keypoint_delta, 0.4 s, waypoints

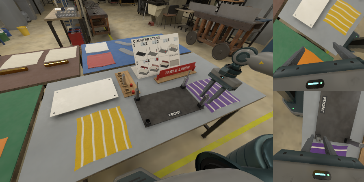R 402 465 394, -20 98 -6, -32 0 95, 44. L -522 298 120, 15 94 31, 90 0 -44, 128. Base. Camera 554, 0 72 70, 100 0 0

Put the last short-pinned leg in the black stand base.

R462417498497498497497499498 L500500500500500499500500499 B500500500
